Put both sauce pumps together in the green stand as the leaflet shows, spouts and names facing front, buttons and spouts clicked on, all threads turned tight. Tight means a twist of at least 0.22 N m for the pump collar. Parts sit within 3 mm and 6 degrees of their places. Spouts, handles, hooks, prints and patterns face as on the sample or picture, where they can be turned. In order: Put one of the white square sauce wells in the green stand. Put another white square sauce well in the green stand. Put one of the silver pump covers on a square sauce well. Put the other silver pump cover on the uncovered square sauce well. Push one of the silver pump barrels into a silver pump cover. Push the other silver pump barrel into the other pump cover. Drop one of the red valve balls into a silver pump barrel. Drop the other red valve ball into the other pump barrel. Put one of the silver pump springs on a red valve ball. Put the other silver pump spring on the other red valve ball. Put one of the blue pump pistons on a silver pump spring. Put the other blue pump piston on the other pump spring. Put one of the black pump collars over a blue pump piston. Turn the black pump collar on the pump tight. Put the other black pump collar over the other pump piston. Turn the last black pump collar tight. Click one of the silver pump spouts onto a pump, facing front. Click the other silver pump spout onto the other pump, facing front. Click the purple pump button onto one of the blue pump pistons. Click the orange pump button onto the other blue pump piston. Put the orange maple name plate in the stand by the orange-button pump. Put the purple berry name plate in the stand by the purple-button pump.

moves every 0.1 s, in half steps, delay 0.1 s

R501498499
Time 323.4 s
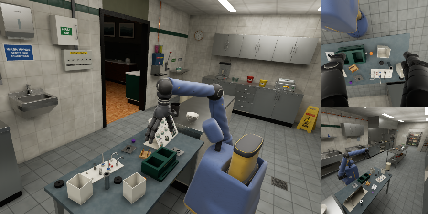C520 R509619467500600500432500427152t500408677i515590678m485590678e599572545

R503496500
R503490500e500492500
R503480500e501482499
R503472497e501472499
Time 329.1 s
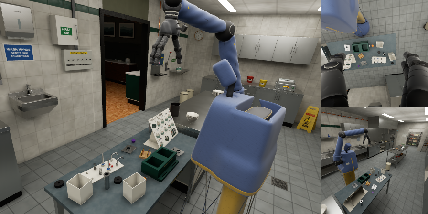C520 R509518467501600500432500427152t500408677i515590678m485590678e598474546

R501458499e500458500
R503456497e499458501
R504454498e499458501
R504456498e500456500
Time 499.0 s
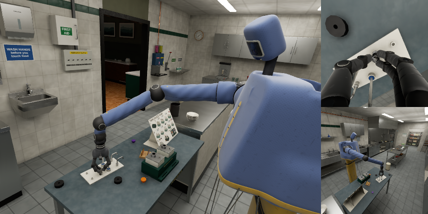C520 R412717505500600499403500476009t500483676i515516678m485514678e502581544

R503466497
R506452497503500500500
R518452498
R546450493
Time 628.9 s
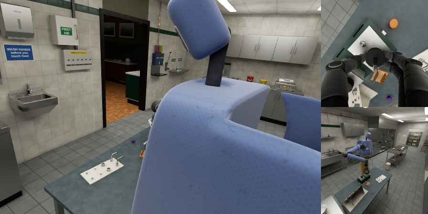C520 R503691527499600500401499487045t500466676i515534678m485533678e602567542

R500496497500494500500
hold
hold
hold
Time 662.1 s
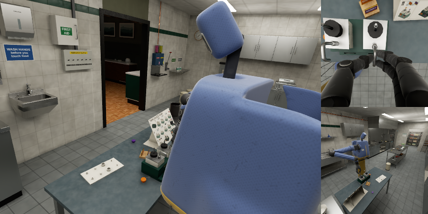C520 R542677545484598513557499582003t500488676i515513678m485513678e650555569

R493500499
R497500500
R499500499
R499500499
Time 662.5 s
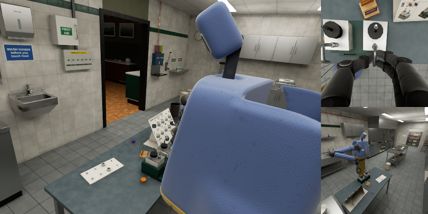C520 R541677546483598513557499582003t500488676i515513678m485513678e650555568

R496498499499500499500
R493496502495500493500
R489494503492500485500t500520490i500482491m500483492
R486492504489500482500
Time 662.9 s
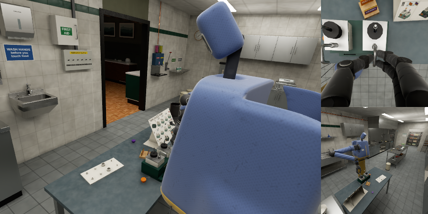C520 R540678546485598512557499582003t500488676i515513678m485513678e648555569

R486492504489500482500
R492494503489498482500
R493496502491498483500
R496496499494500489500
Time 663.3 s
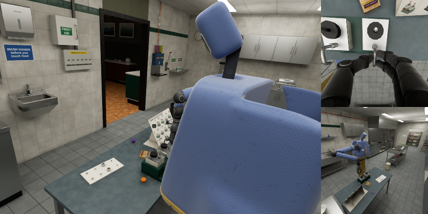C520 R538677547498600504556498583002t500488676i515512677m485513677e635552574

hold
hold
R500502497t500525487i500479490m500480491
R499508499500500497500t500537477i500469483m500470484
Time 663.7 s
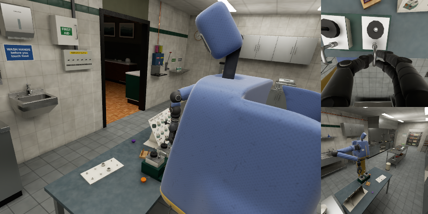C520 R538677548502600501556498583002t500488676i515512677m485513677e631551575

R497512500t500539474i500467481m500468482
R497512497500500497500t500539474
R498518496497500497500i500472484m500473484
R501524499497500497500i500471484m500472485
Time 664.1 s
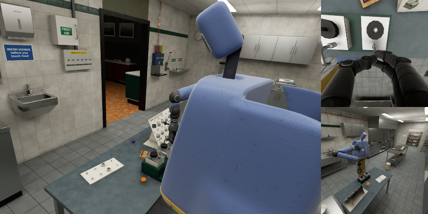C520 R537678548504600501556497583000t500496672i515509676m485509676e628551576

hold
hold
R504518496t500529480i500472485m500473486
R504514496t500525484i500476487m500477488
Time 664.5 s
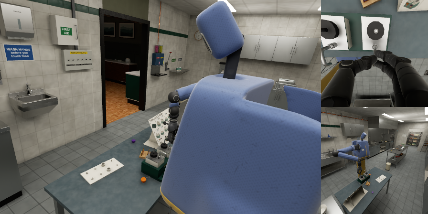C520 R536678548505600500556497583000t500496672i515509676m485509676e627551576

R504508496t500521488i500480490m500481491
R504502496t500516491i500484492m500485493
R504496496t500514493i500486494m500487495e508498497
R504492496t500512494i500488494m500489495e506492497
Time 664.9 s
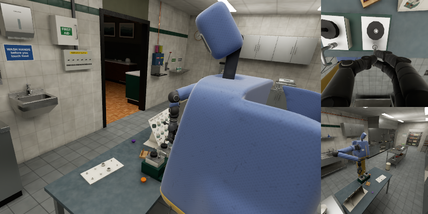C520 R537678548505600499556498583000t500496672i515509676m485509676e627551576

R501490496t500511495i500489495m500490496e510496498
R501492496t500510495
Ri500491496m500491496
Rt500509495m500492497
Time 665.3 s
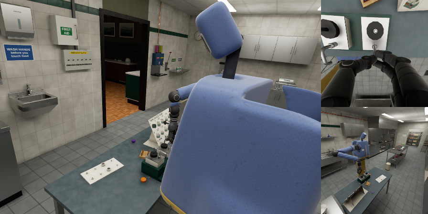C520 R537677548505600499556498583000t500496673i515508676m485508676e628550576

Rm500493497
Rt500502498i500497498m500498499
Rt500488502i500508501m500509501
Rt500479504i500515502m500516502
Rt500480504i500516502m500515502
Ri500510501
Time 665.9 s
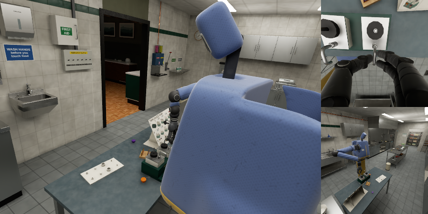C520 R537677548505600499556498583014t500481676i515518677m485518677e628550576

hold
hold
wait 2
R500476497501500501500t500492500i500508500m500509500
R497452497503500503500t500488500i500512500m500512500
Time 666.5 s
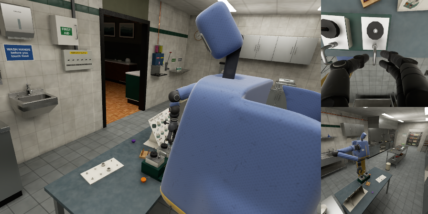C520 R537677548505600499556498583028t500474677i515525678m485524678e628550576

R479434500503500506500
R455432502503502506500
R424464507503504503500e440476513
R397502510501504501500m500501500e402486519
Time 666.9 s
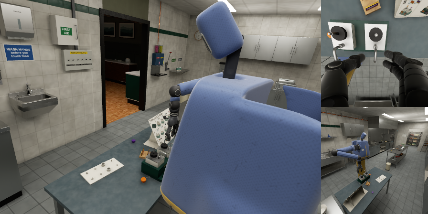C520 R533665549501600501557498582051t500462677i515536678m485535678e629546575

R387526512500506500500e386500519
R389532513e393508514
R392530513500504503500e396512508
R394532513500506503500e401518505
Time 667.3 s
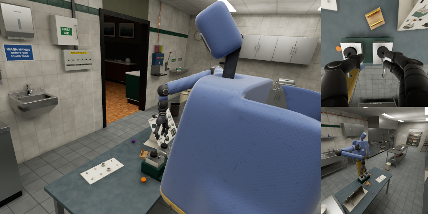C520 R510669552502600501560498580052t500462677i515536678m485536678e605544579

R396530520500506503500e405520501
R400534531501506501500e408524498
R403536542501506501500e413526495
R406536553e425526494
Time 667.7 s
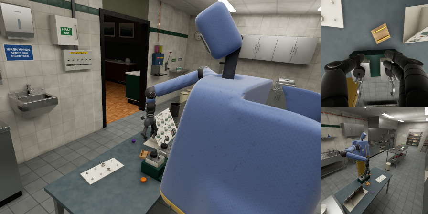C520 R488676557502600501563498578052t500462677i515536678m485536678e583547580

R417538565502504504500e434526492
R427536575502506504500e443528492
R439536585501506501500
R448534593501506501500
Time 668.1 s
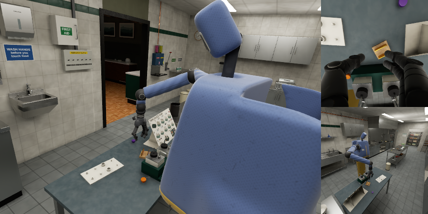C520 R470684570501600500566499575052t500462677i515536678m485536678e567552578

R456532600503506503500
R464534602503506503500
R470530605503506503500
R474530606
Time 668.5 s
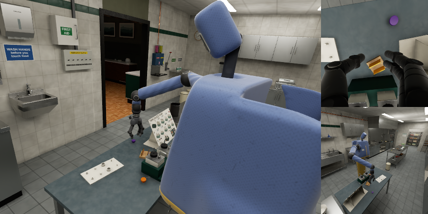C520 R459692591501600500569500573052t500462677i515536678m485536678e556558575

R474532606501504501500
R474536603501506501500
R478552585
R486564563504502501500
